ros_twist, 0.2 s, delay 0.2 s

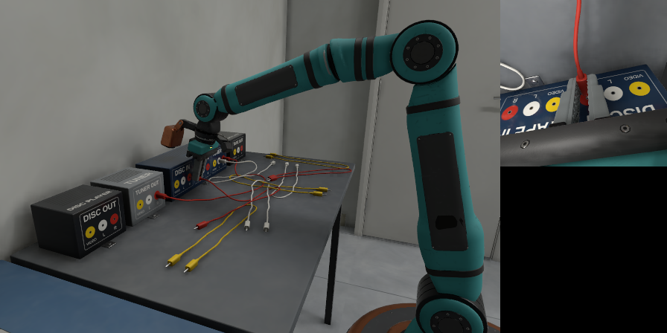R 768 -162 857, 25 -3 -97, 13 99 0, 12. Camera 361 769 1198, 24 -93 -29, -97 -25 1

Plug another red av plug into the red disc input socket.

twist: {linear: {x: 0.023, y: -0.003, z: 0.000}, angular: {x: 0.00, y: 0.00, z: 0.00}}
gripper: {position: 0.000}
